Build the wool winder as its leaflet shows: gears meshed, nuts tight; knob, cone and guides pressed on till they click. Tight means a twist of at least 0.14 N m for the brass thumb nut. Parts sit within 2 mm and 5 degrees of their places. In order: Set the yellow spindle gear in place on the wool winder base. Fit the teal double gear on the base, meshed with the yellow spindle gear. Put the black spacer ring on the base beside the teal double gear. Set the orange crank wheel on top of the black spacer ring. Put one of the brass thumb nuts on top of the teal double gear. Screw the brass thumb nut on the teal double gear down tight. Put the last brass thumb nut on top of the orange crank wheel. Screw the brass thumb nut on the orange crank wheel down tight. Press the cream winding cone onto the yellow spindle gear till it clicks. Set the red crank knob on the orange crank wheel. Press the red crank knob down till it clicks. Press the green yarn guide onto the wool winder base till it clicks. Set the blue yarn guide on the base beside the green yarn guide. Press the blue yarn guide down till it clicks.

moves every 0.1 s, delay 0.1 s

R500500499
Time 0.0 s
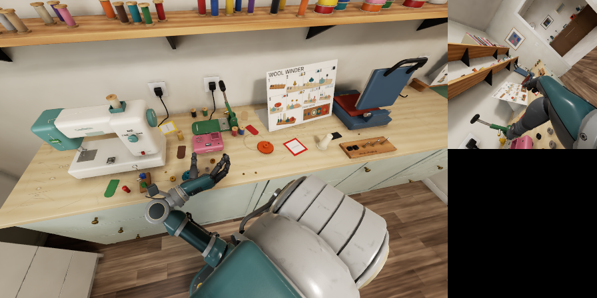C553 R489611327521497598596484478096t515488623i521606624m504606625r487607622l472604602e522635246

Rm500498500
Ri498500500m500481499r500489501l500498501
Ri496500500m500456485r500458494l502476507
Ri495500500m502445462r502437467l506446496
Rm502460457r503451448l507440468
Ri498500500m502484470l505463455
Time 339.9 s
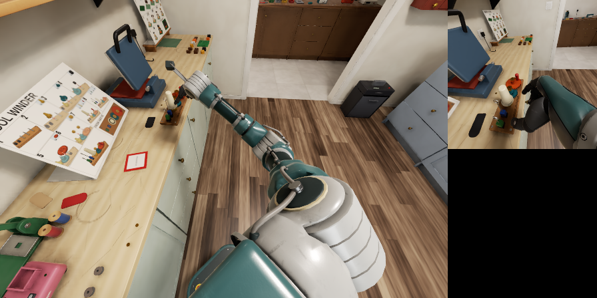C553 R455604404436575516524500597041t515509624i515585625m506544574r490540566l479539559e544601329

R503495497
hold
R500499499
hold
hold
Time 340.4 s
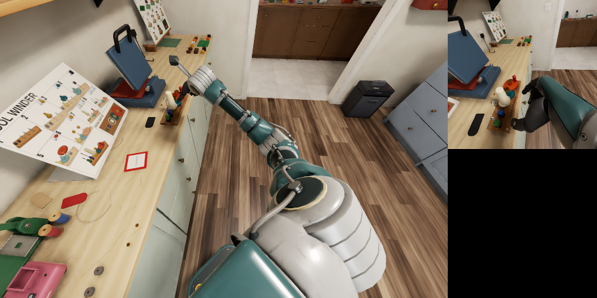C553 R457602404436575515524500597041t515508624i515585625m506544574r490540566l479539559e545600329

hold
R501499499
hold
hold
hold
hold
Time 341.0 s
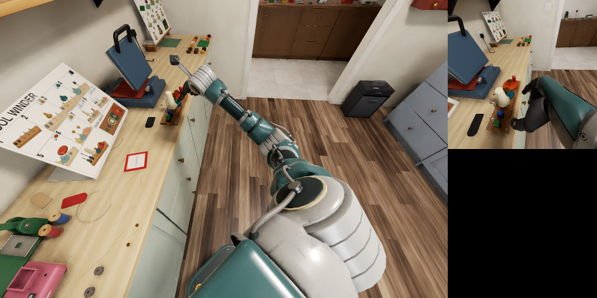C553 R457602404436575515524500597041t515508624i515585625m506544574r490540566l479539559e545600329

hold
hold
hold
hold
hold
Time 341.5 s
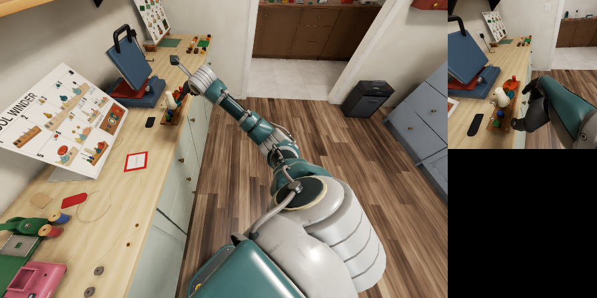C553 R457602404436575515524500597041t515508624i515585625m506544574r490540566l479539559e545600329

hold
hold
hold
hold
hold
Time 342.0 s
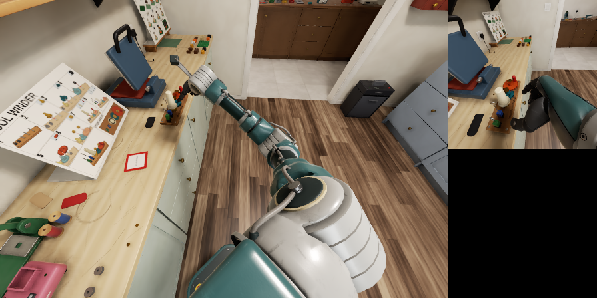C553 R457602404436575515524500597041t515508624i515585625m506544574r490540566l479539559e545600329

done
